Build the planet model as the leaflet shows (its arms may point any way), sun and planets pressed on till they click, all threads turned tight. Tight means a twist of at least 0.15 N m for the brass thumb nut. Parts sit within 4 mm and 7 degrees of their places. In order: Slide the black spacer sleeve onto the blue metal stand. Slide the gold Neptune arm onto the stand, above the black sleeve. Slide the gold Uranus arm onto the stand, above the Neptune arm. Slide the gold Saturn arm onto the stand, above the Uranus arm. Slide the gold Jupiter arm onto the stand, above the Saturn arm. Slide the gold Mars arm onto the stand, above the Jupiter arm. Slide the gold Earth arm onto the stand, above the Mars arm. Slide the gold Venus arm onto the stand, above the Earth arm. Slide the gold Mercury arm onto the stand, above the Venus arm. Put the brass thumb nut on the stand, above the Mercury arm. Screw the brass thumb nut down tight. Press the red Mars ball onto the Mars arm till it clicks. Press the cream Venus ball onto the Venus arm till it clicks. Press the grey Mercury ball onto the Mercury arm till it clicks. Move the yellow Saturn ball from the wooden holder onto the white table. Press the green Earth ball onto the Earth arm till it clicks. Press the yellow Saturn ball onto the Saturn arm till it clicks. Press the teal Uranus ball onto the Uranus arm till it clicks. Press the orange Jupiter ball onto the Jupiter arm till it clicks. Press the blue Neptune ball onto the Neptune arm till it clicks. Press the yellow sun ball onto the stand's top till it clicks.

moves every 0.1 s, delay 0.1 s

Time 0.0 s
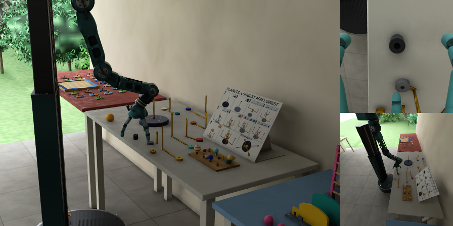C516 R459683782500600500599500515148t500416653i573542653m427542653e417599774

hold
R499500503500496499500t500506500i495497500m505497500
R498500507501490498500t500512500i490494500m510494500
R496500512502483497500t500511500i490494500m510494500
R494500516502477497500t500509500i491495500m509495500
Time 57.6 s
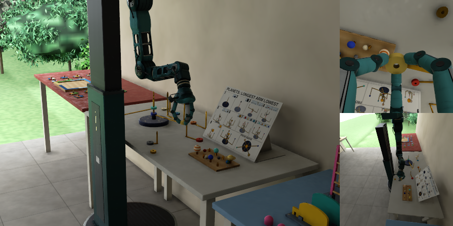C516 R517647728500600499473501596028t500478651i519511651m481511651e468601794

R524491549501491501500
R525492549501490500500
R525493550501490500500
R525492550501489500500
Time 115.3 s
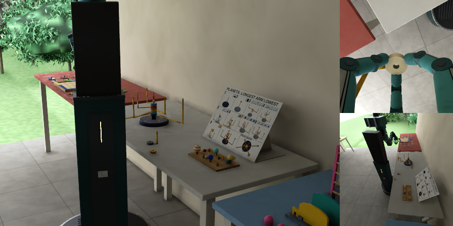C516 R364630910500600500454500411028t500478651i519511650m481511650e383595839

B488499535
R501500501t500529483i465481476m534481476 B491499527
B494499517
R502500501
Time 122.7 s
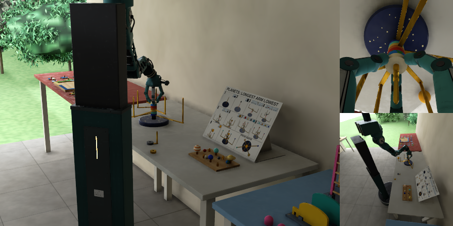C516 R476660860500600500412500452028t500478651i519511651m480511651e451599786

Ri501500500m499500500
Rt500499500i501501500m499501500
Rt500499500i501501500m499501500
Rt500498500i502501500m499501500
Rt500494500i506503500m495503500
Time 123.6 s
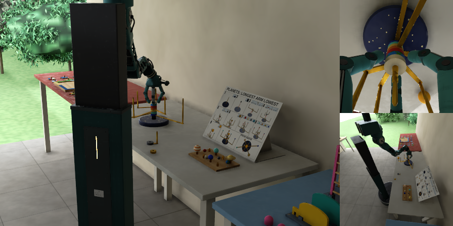C516 R476660860500600500412500452046t500468652i526515652m473516652e451599786

R500487500
R500475500
R500464500
R499457496500503500500
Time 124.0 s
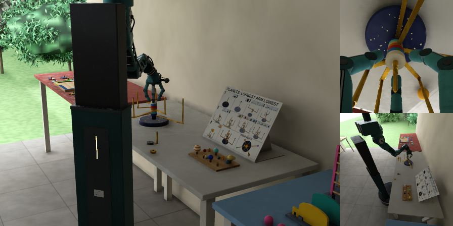C516 R476652860500600500412500452048t500468652i528516652m472516652e451599786

R497453490500507500500
R494463478499509500500
R491483464499509500500
R490502453499508500500
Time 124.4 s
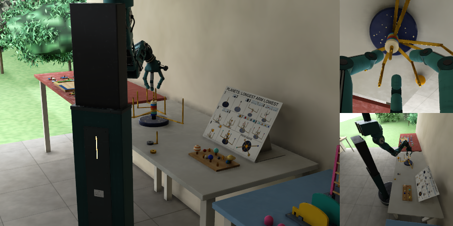C516 R475636853500600501408500461048t500468652i528516652m472516652e449602783

R492513450499506500500
R495517449499507500500
R498517448499511500500
R500517449499514501500
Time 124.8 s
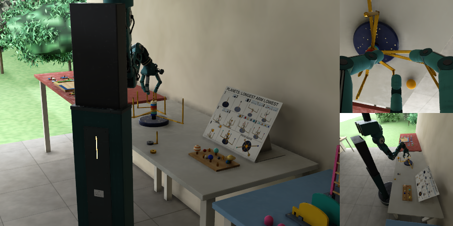C516 R471640835500600501405500469048t500468652i528516652m472516652e447609770

R501517449499517501500
R502517449499519500500
R502518450499521500500
R502520451499522500500
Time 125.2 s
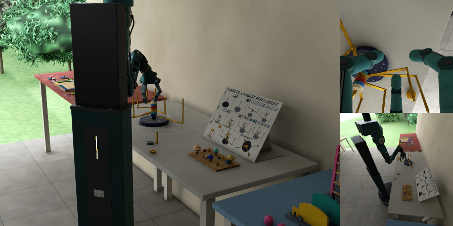C516 R471648810500600501400500497048t500468652i528516652m472516652e445616747

R501522451499523500500
R501523452499524500500
R501525453499524500500
R501527454499523500500
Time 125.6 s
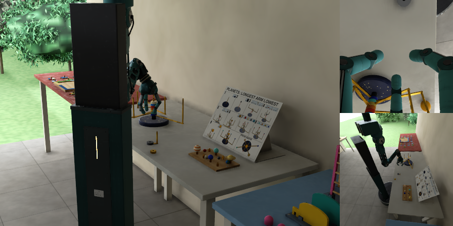C516 R472657789500600501405499532048t500468652i528516652m472516652e442617730

R501530456500523500500
R502532462500520500500
R504534472499515500500
R506530484499508500500
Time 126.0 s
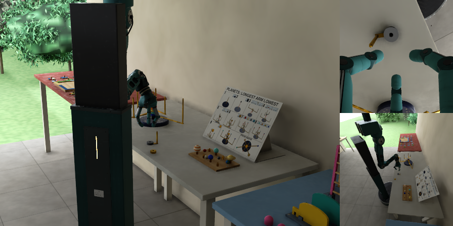C516 R472670772500600501419499559048t500468652i528516652m472516652e437615719

R507523494
R506514500
R503506501
hold
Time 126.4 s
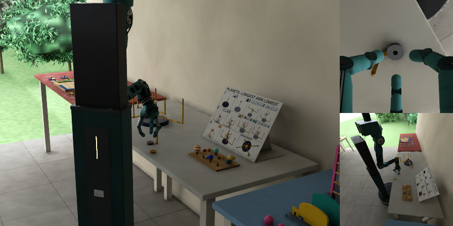C516 R474679769499600500422499563048t500468652i528516652m472516652e436615719

hold
R499507498500502499500
R499515498500504499500
R500517498500504500500
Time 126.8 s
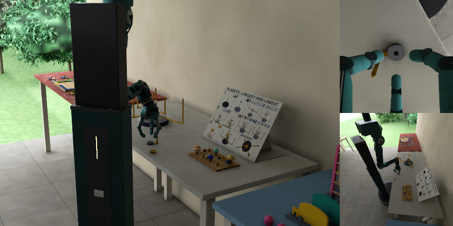C516 R474681768500600500423500564048t500468652i528516652m472516652e436615719

R500516500500503500500
R500514500500502500500
R500512500
hold
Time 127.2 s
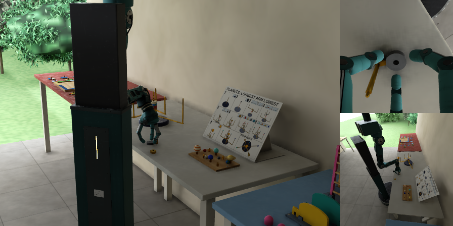C516 R474687768500600500426500567048t500468652i528516652m472516652e437615721

R500502500
hold
hold
Rt500505500i496498500m505497500
Rt500510500i491495500m509495500
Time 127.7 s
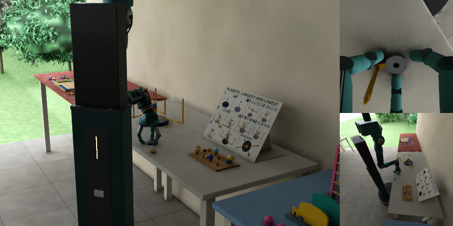C516 R474689768500600500426500567047t500469652i528516652m472516652e437615721

Rt500503499i495497499m505497498
Rt500513495i482490492m518489492
Rt500524488i470483481m530483481
Rt500531483i464479473m536479473
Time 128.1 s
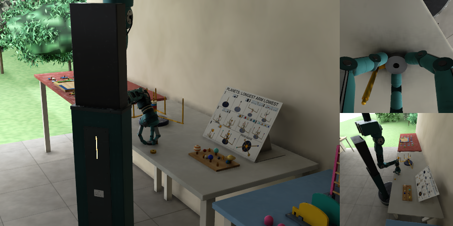C516 R474689768500600500426500567029t500477651i520511650m481511650e437615721

R500495500t500529484i465480475m535480475
R499487500
R499478503500498500500
R500470511500495500500
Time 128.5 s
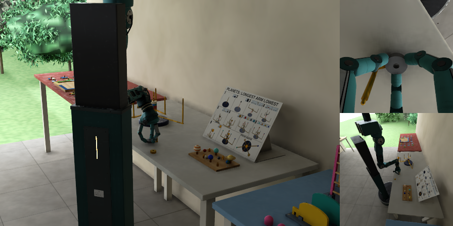C516 R474684769500600500425500566028t500477651i519511650m481511650e437615720

R501467522500493500500
R501468534500490500500
R500471542499488500500
R500473545499486500500
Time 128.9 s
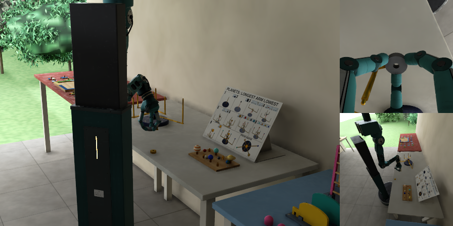C516 R475670782501600500417501555028t500477651i519511650m481511650e441616728

R500475546500484500500
R500476545500483500500
R501475545500483500500
R501475545501482501500
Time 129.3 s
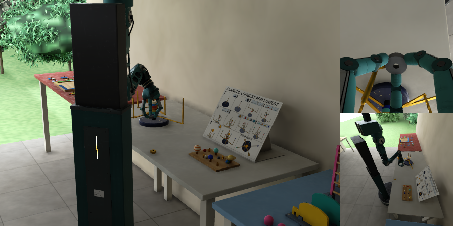C516 R475661799501600499407501537028t500477651i519511650m481511650e444616740

R500475546501482501500
R500475546501482500500
R500475545501482500500
R500475545500482500500
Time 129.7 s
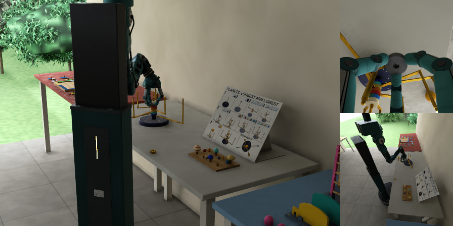C516 R475649821500600500400500507028t500477651i519511650m481511650e447613761

R500475545500482500500
R500475545501483500500
R501475546501485500500
R501475545501486500500
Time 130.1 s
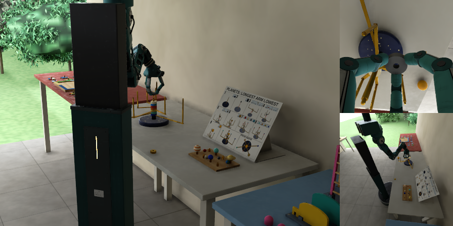C516 R476638840500600500402500482028t500477651i519511650m481511650e449605777

R500478543501488500500
R500484540501490500500
R500493532501492500500
R500504521501495500500
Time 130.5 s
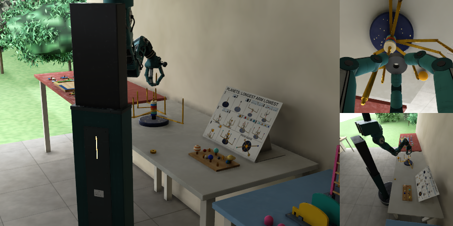C516 R476631856500600500405500468028t500477651i519511650m481511650e450598788

R500508510
R500504503501499500500
R500501500
hold
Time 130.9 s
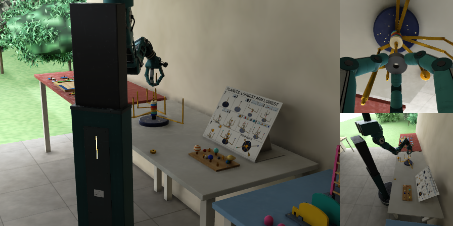C516 R476633860500600500407500464028t500477651i519511650m481511650e451595791

hold
R500509500
R500519500
R500526500499500500500
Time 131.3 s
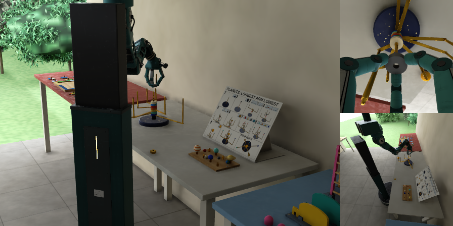C516 R476637860500600500407500464028t500477651i519511650m481511650e451596790

R500527500
R500528500
R500528500
R500524500
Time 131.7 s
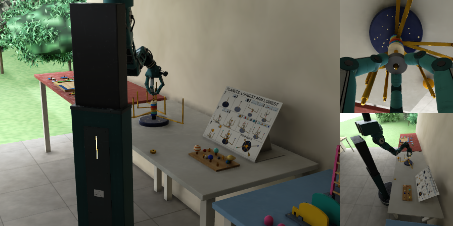C516 R476648860500600499407500464028t500477651i519511650m481511650e451597789

R500518500
R500514500
R500512500
R500508499
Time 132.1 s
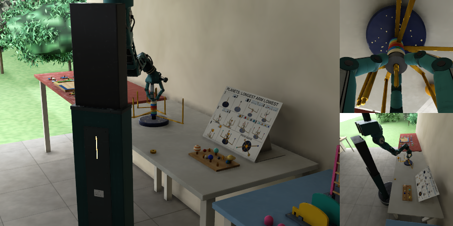C516 R476656860500600500407500464028t500477651i519511650m481511650e450597789

hold
hold
Rt500522489i473485484m528484482
Rt500508497i490494496m510494496
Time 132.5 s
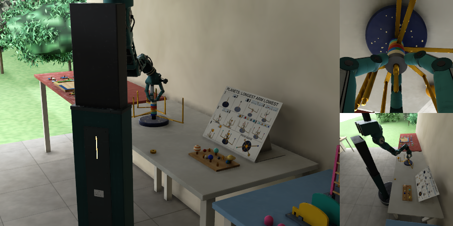C516 R476657860500600500407500464028t500477651i519511650m481511650e450597789

Rt500499500i500500501m500500501
Rt500499500i501500500m499500500
Rt500498499i501501499m499501499
Rt500498500i501501499m499501499
Rt500497500i503502500m497501500
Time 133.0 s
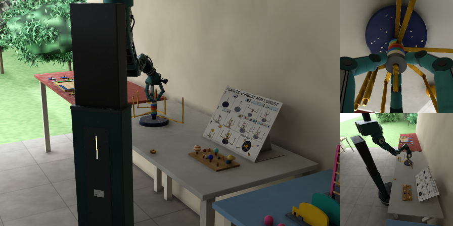C516 R476657860500600500407500464033t500475651i521512651m479512651e450597789

Rt500497500
Rt500499500i502501500m498501500
Rt500498500i502501500m497502500
R500498501t500497501i503502501m497502501
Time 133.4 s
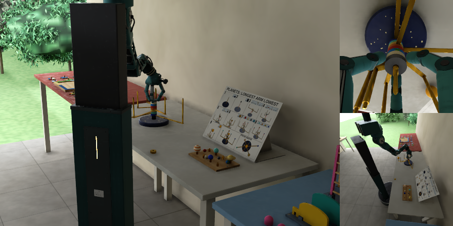C516 R476657860500600500407500464039t500472651i524514651m476514651e450597789

R500491501i503502501m497502501
R500482501t500497501i503502501
R500470500m498501501
R500460500t500499501
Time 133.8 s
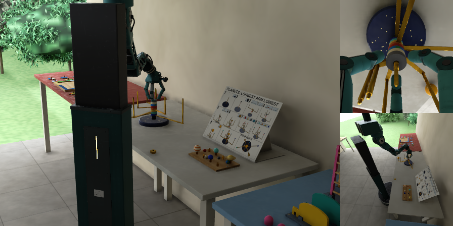C516 R476652860500600500407500464046t500469652i527516652m473515652e450597789

R501453499
R502449498
R503448495499501500500
R506449492499502500500
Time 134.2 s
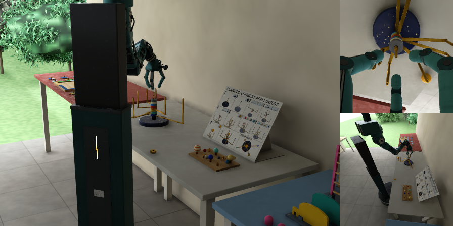C516 R477631860500600500407500464047t500468653i528516652m472516653e451594792

R511454483499504500500
R517463475500506500500
R523483466500508500500
R527503460499509500500
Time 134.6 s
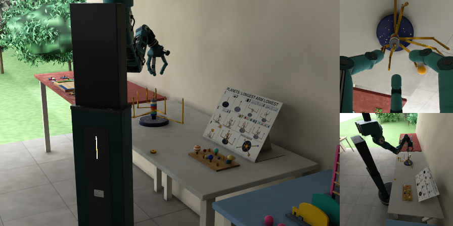C516 R482613851500600501404501471047t500468653i528516652m472516653e455594792

R528516458499510500500
R528521459499510500500
R527523460499511500500
R527523460499511500500
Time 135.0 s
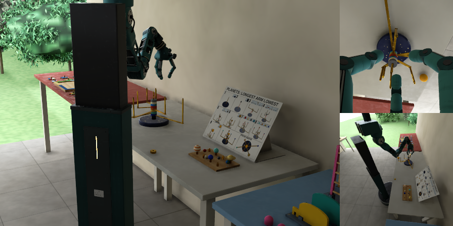C516 R494620833500600500401500485047t500468653i528516652m472516653e459603779

R527522460500511500500
R526522460500512500500
R524523459499513500500
R522524458499513499500
